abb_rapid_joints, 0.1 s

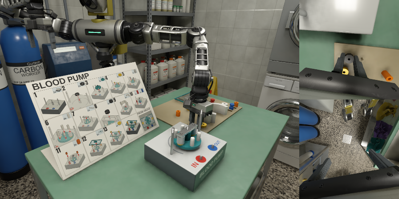R joints 122 52 -90 128 -59 98 -102, 295 -171 314, 0 0 -100, 0 100 0, 110. L joints 53 89 -79 83 93 -65 137, 328 569 28, 0 0 -100, -59 -81 0, 25. Torso joints 475. Base. Camera 1026 580 440, -88 -26 -40, -29 96 1
T_ROB_R: MoveAbsJ [122.1,52.3,-89.9,127.9,-58.9,97.6,-102.2], vmax, fine, tool0;
T_ROB_R: g_MoveTo 110.0;
T_ROB_L: MoveAbsJ [53.3,89.3,-78.6,83.4,92.8,-64.9,137.4], vmax, fine, tool0;
T_ROB_L: g_MoveTo 25.0;
Set_torso [475.4];
Set_base [0.0,0.0,0.0];

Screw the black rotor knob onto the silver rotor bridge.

T_ROB_R: MoveAbsJ [122.0,52.3,-90.0,127.8,-58.9,97.6,-102.3], vmax, fine, tool0;
T_ROB_L: MoveAbsJ [55.0,90.1,-76.4,85.2,92.1,-68.8,139.2], vmax, fine, tool0;
T_ROB_L: g_MoveTo 0.3;
